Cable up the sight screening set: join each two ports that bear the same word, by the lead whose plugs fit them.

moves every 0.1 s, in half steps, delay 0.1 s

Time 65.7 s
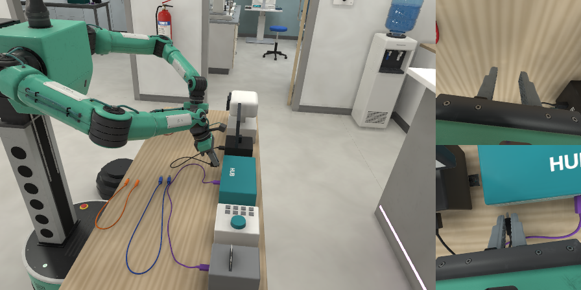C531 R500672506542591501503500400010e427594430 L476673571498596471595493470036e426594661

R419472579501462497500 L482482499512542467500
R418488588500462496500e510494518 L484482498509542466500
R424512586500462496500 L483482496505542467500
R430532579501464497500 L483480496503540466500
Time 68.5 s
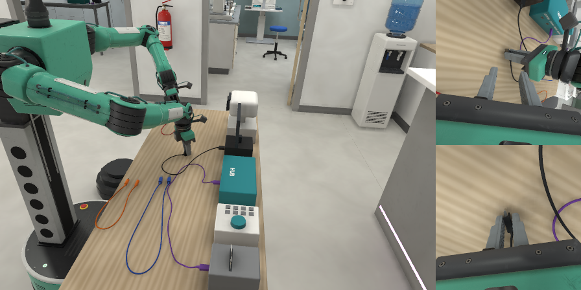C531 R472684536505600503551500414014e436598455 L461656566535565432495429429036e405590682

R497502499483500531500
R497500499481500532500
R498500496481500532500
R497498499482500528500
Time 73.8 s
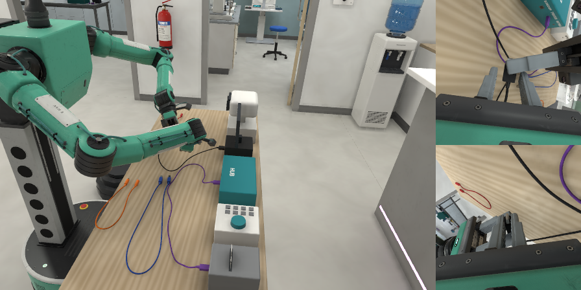C531 R467666529470566569494571430010e418615425 L464667527536565433495429429032e427612653

hold
hold
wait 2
R497498499500500500515
hold
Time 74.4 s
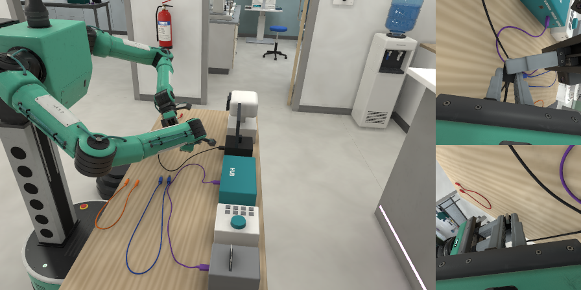C531 R467666529471566569494571430011e418615425 L464667527536565433495429429019e427611653

hold
hold
R505484487
R516460461
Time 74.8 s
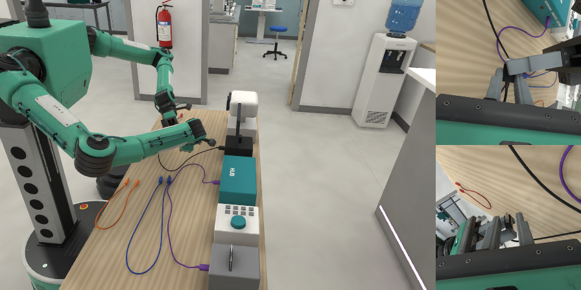C531 R467665528470566569494571430025e418614424 L464667527536565433495429429019e427611653

R516450441500504496500 L508498488506500499500
R509458435499512487500 L528500468519500498500
R495476428498522479500e449474424 L549504448531500497500
R486488417499528472500e424474406 L565506434542500497500
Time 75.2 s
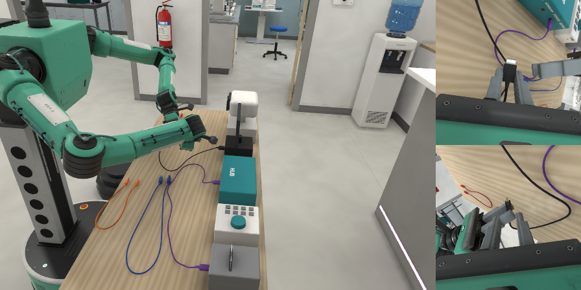C531 R469657515483569570494570429025e411608412 L470667521536572441494439421019e434607643

R476494410498532466500 L573506427549500496500
R472498405497536464500 L577504425550500496500
R470498406497536464500 L574510435550500496500
R472496410496534467500 L575520448550500494500
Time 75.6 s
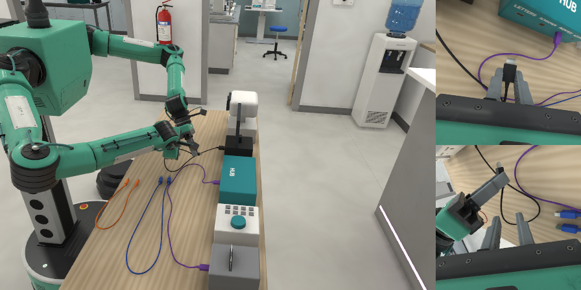C531 R464657494519570569494571430025e389603392 L486670506538588470493471405019e446596610

R474496420497532469500 L568532466545500493500
R477498432497528473500 L559542485540498496500
R482496453498518481500 L539536500527498497500
R491496480 L517518504
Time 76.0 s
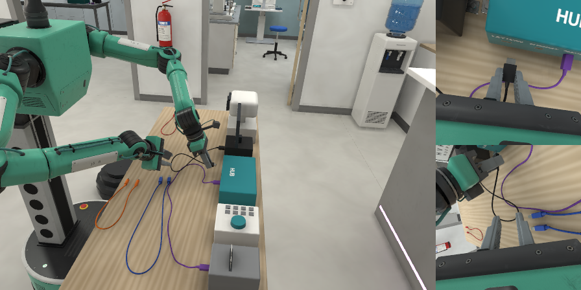C531 R460656479545565562494571430025e370599382 L499677501540591496493499400019e446596586

hold
L500500504
hold
hold
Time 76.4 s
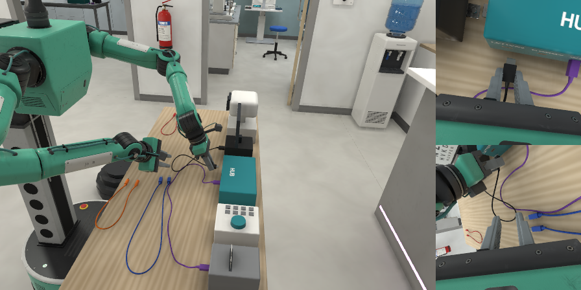C531 R460656479545565561494571430025e370599382 L500678501541591497493500400019e446596586

L496498502
R498500505 L495498504
hold
hold
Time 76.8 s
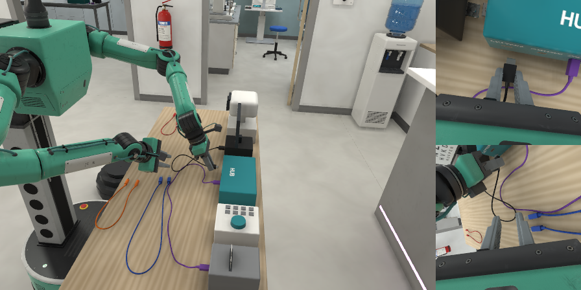C531 R460656479545565561495571430025e370599382 L499678501541591497493500400019e446596586

hold
hold
L506494508
L513494516
L515494515
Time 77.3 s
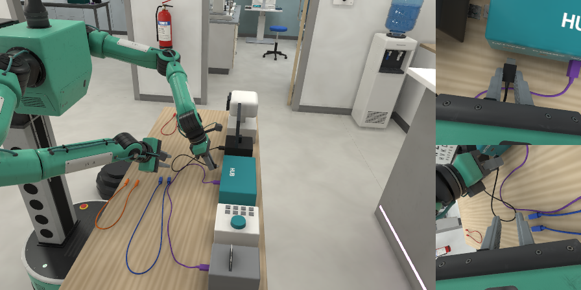C531 R460656479545565561494571430025e370599382 L501678503541591497493500400019e446596587

L514496507
L513498501
L514498498
L515498500501502497500
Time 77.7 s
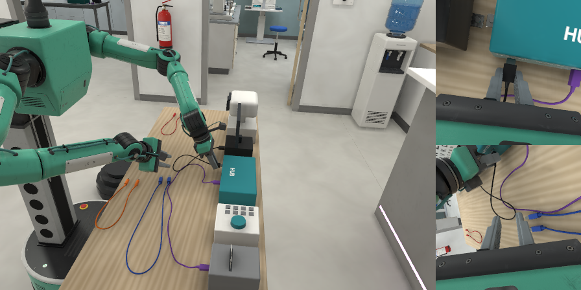C531 R460656479545565561494571430025e370599382 L504678503540592497493500400019e446596586

L522496499499502494500
L526496500
L528496499499500494500
L528496499
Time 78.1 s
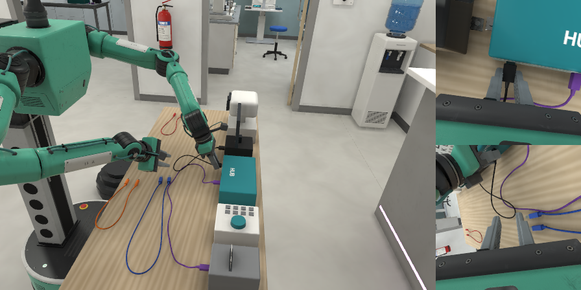C531 R459656479545565561495571430025e370599382 L506678503541591497492501400019e445597584

hold
hold
L511496500497500497500
L503496501497500499500
L498496501
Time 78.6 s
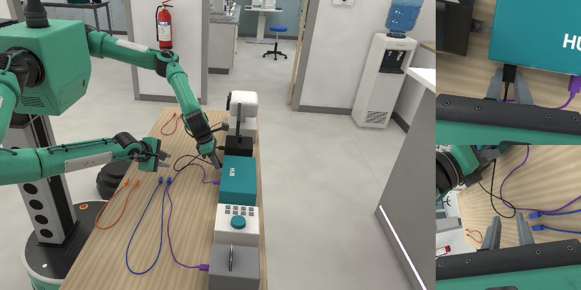C531 R460656479545565561494571430025e370599382 L506678503540592497492500400019e446597584

L496496500500500500500
L496496500
hold
hold
